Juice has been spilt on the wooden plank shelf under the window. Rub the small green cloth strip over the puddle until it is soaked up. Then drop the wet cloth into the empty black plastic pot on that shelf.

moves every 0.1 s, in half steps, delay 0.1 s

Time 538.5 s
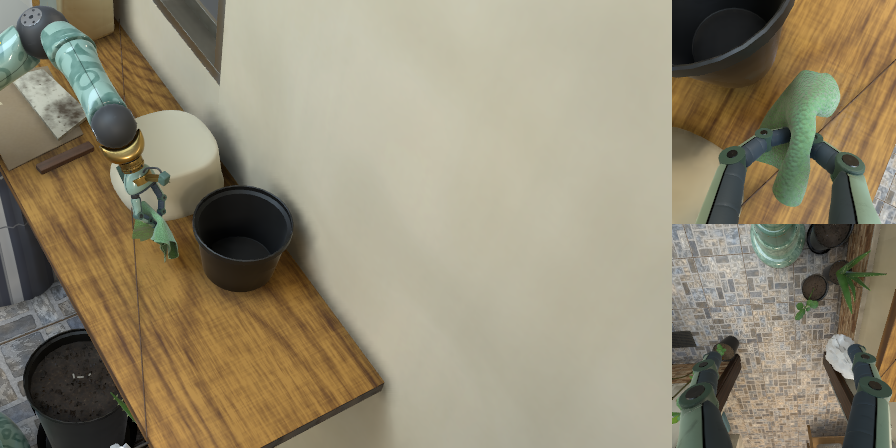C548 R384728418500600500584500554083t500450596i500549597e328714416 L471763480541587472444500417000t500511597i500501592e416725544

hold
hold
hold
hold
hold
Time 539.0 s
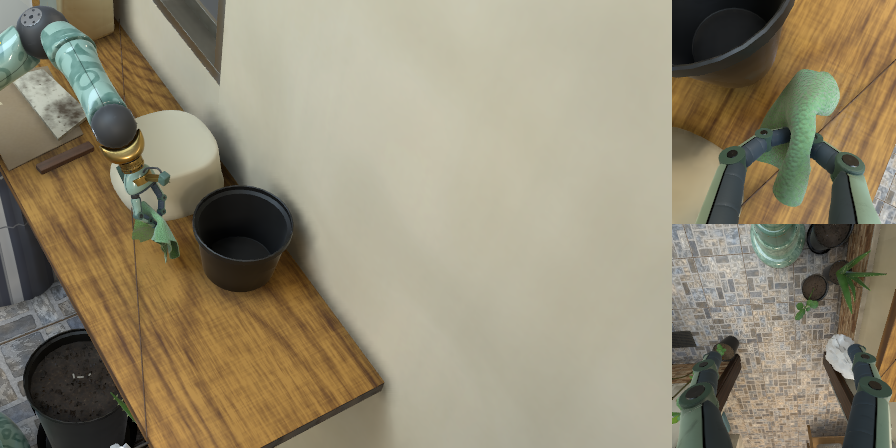C548 R384728418500600500584500554083t500450596i500549597e328714416 L471763480541587472444500417000t500511597i500501592e416725544

hold
hold
hold
hold
hold
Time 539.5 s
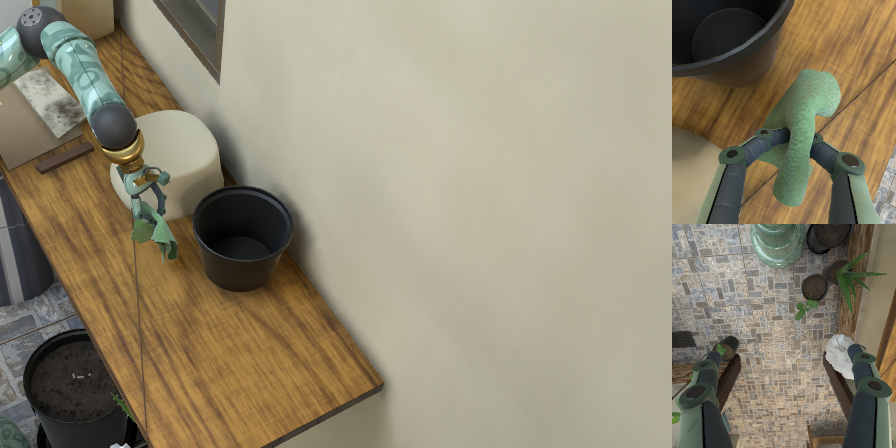C548 R384728418500600500584500554083t500450596i500549597e328714416 L471763480541587472444500417000t500511597i500501592e416725544

hold
hold
hold
hold
hold
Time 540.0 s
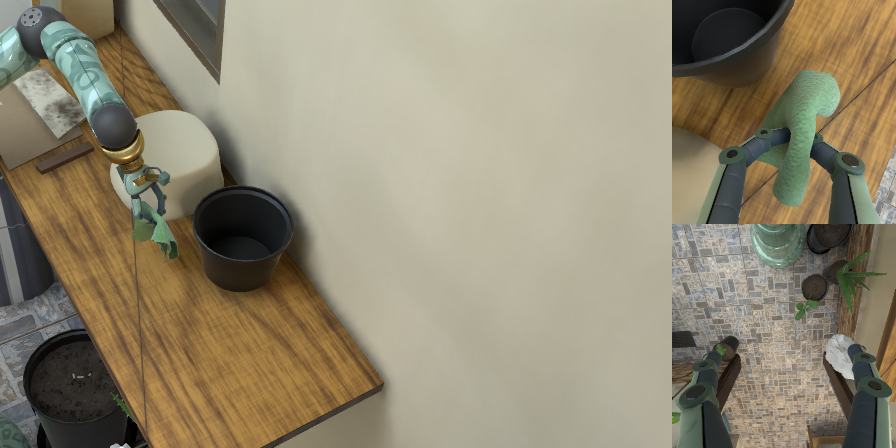C548 R384728418500600500584500554083t500450596i500549597e328714416 L471763480541587472444500417000t500511597i500501592e416725544

hold
hold
hold
hold
hold
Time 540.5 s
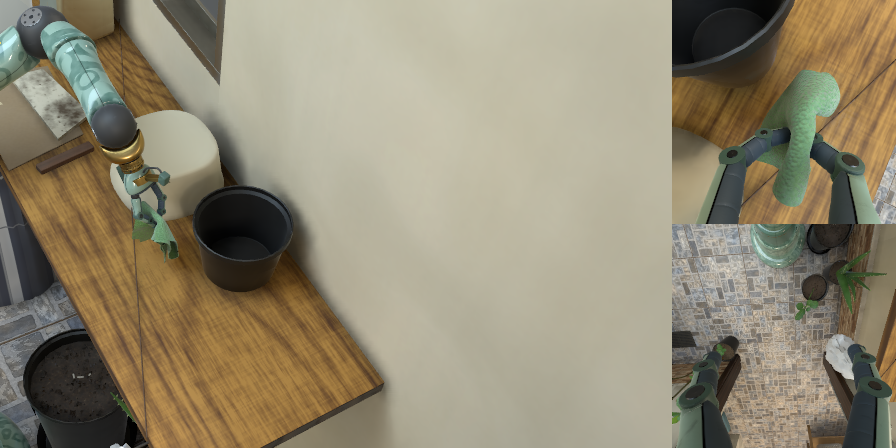C548 R384728418500600500584500554083t500450596i500549597e328714416 L471763480541587472444500417000t500511597i500501592e416725544

hold
L500472500498494499500
L506444501498486496500
L516424501498478496500
L528414501499474494500
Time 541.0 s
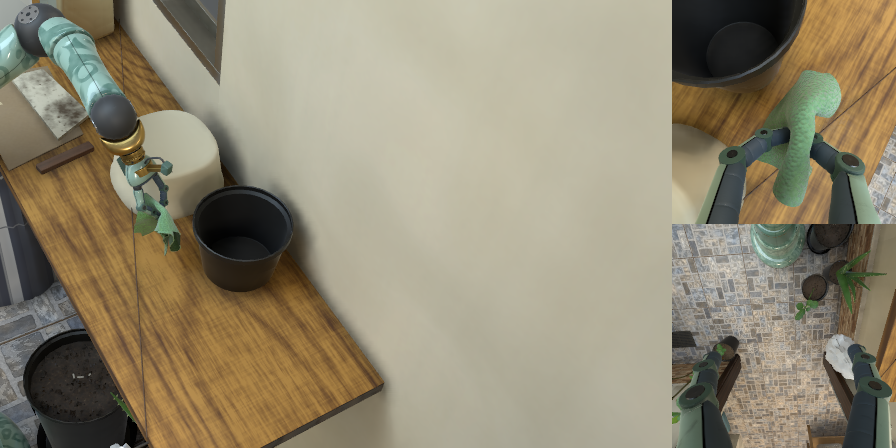C548 R384728418500600500584500554083t500450596i500549597e328714416 L473755481545586474450500414000t500511597i500501592e416723543

L550424498499472494500
L572444497497472493500
L588464498497474493500
L592478500499476494500
L580486500498480496500
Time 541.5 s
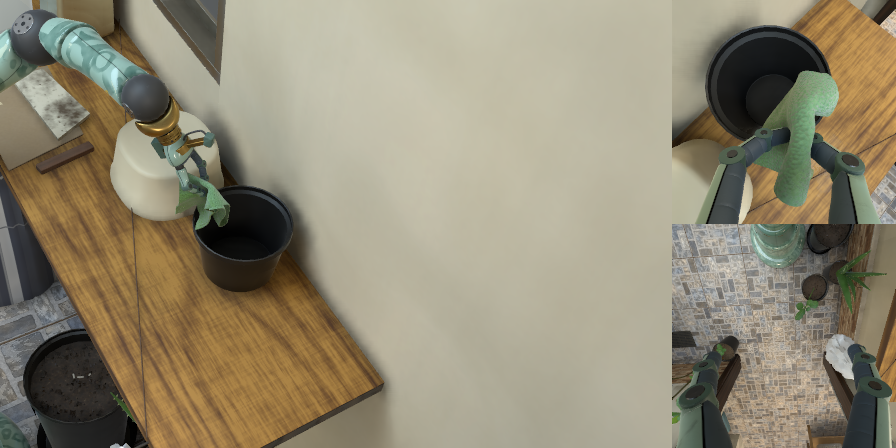C548 R384728418500600500584500554083t500450596i500549597e328714416 L492740480553583485472500404000t500510597i500501593e419716529

L561490500498484496500
L532494501
hold
hold
hold
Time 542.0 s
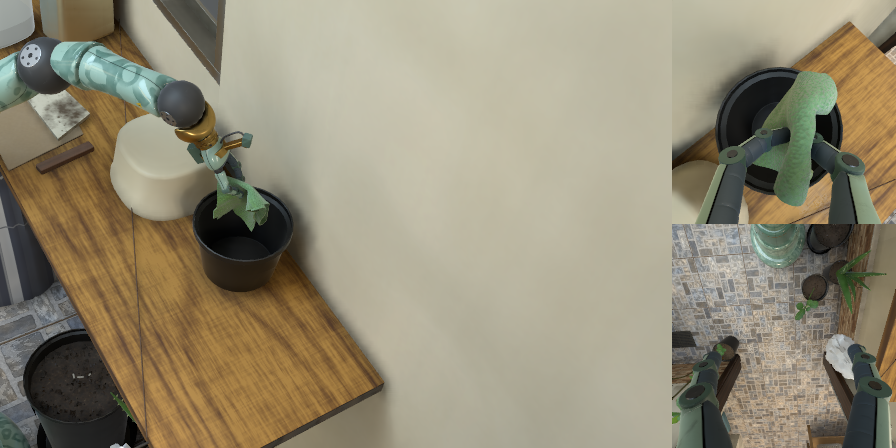C548 R384728418500600500584500554083t500450596i500549597e328714415 L503739480556582489481500402000t500510597i500501593e424717515

hold
hold
hold
L496518502
L496542502
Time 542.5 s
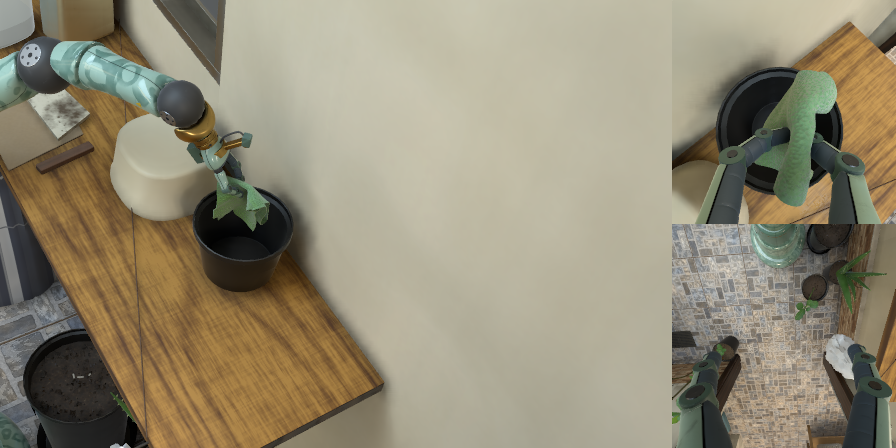C548 R384728418500600500584500554083t500450596i500549597e328714416 L503739480556582489481500402000t500510597i500501593e424717515

L498558503
L500564504
L500568504
L498568503
L496562502
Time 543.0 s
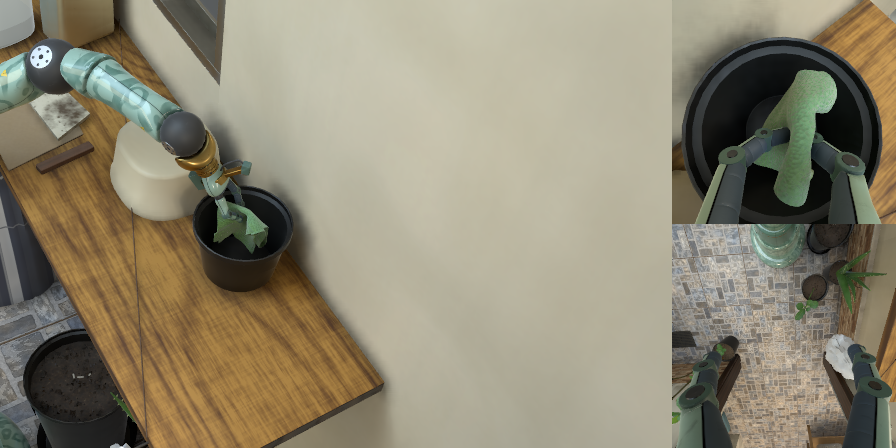C548 R384728418500600500584500554083t500450596i500549597e328714416 L504756481556582489481500402000t500510597i500501593e426721519

L496550502
L496528502t500487493i500509495
Lt500500498i500492502
Lt500510500i500480504
Lt500512500i500477504
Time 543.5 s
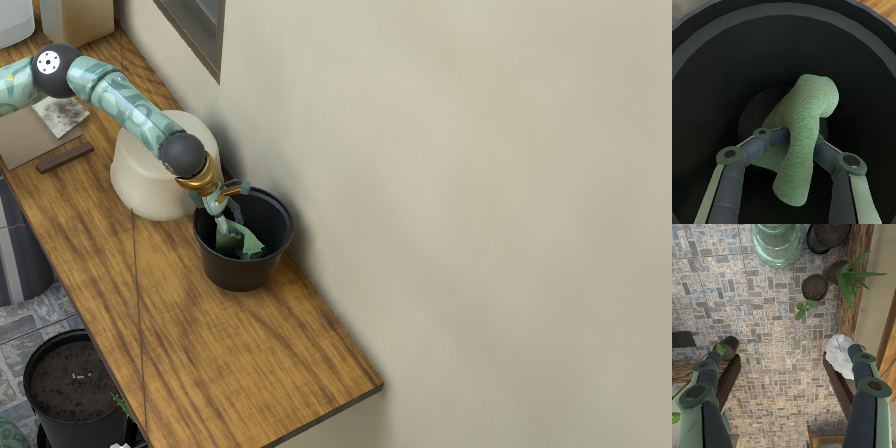C548 R384728418500600500584500554083t500450596i500549597e328714415 L504765481556582489481500402002t500511596i500497593e427725521

hold
Lt500504500i500492501
Li500498500
hold
hold
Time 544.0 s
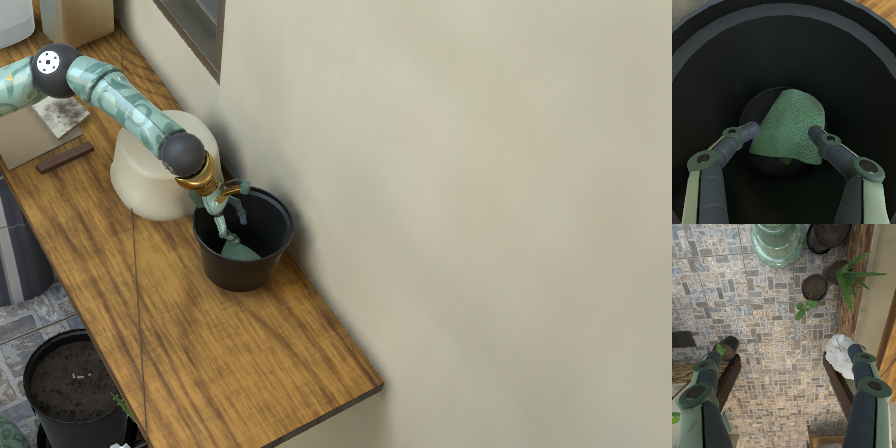C548 R384728418500600500584500554083t500450596i500549597e328714415 L504765481556582489481500402033t500522596i500478597e427725521

L489478503t500508500i500491500
L483454504t500520500i500479500
L474430505t500524501i500474500
L465416507t500517500
L452412510t500509499
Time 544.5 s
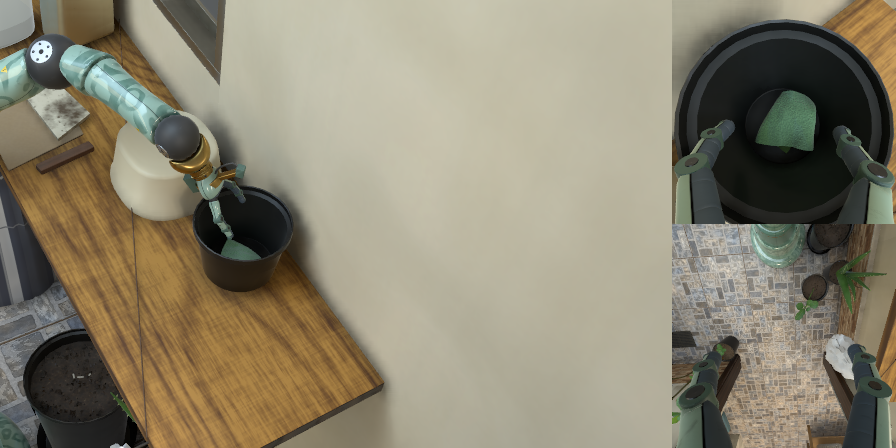C548 R384728418500600500584500554083t500450596i500549597e328714415 L501754481556582489481500402076t500544598i500457598e425721522

L441418513
L427432516
L421444517
L429458515
L446472511
